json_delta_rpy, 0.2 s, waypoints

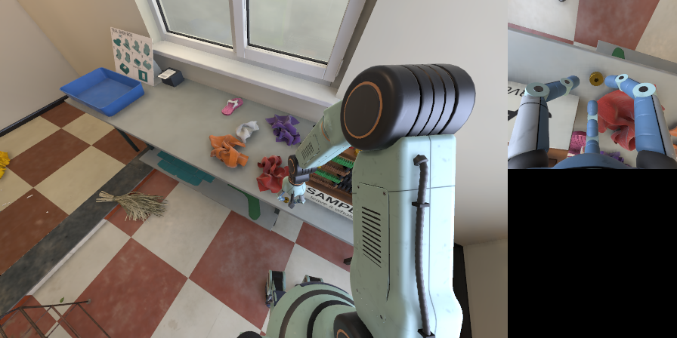R 384 109 55, 0 -1 -100, 58 81 -1, 45, tips 0 -31 146, 27 15 147, -26 16 146. Base. Camera 42 220 774, 54 8 -84, 14 -99 0

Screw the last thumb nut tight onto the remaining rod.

{"arm": {"position": {"x": -0.1, "y": 0.0, "z": 0.2}, "thumb": {"thumb_x": 0.0, "thumb_y": -0.4, "thumb_z": 0.0}, "index": {"index_x": 0.1, "index_y": 0.0, "index_z": -0.1}, "middle": {"middle_x": -0.1, "middle_y": 0.0, "middle_z": -0.1}}, "base": {"forward": 0.4, "left": 0.4, "turn_left": 0.0}}
